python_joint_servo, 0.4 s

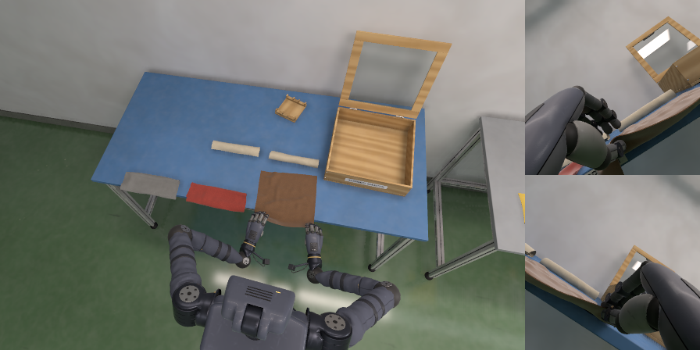R joints 47 42 -107 103 -65 -76 124, 525 -123 877, 85 17 -50, 49 10 86, 0, tips 15 41 125, 22 51 126, 4 48 126, -13 47 122, -27 48 109. L joints 60 32 -123 102 -55 -88 127, 527 81 878, 85 -18 -50, -49 10 -87, 16, tips 15 -31 124, 21 -62 125, 4 -63 125, -13 -63 122, -28 -65 109. Torso joints 735. Base. Camera 4 -65 2341, 45 12 -88, 20 -98 -4
right.servo_j([0.825, 0.740, -1.863, 1.805, -1.143, -1.320, 2.170])
right.gripper.move(0.000)
right.move_thumb(0.015, 0.041, 0.125)
right.move_index(0.022, 0.051, 0.126)
right.move_middle(0.004, 0.048, 0.126)
right.move_ring(-0.013, 0.047, 0.122)
right.move_little(-0.027, 0.048, 0.109)
left.servo_j([1.044, 0.550, -2.154, 1.775, -0.957, -1.529, 2.224])
left.gripper.move(0.016)
left.move_thumb(0.015, -0.031, 0.124)
left.move_index(0.021, -0.062, 0.125)
left.move_middle(0.004, -0.063, 0.125)
left.move_ring(-0.013, -0.063, 0.122)
left.move_little(-0.028, -0.065, 0.109)
torso.move(0.735)
base.move(0.000, 0.000, 0.000)

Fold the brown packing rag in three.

right.servo_j([0.824, 0.739, -1.863, 1.805, -1.144, -1.321, 2.169])
right.move_thumb(0.017, 0.060, 0.118)
right.move_index(0.020, 0.039, 0.121)
right.move_middle(0.005, 0.043, 0.123)
right.move_little(-0.027, 0.049, 0.109)
left.servo_j([1.035, 0.580, -2.131, 1.785, -0.941, -1.551, 2.212])
left.move_middle(0.004, -0.063, 0.126)
left.move_little(-0.028, -0.064, 0.110)
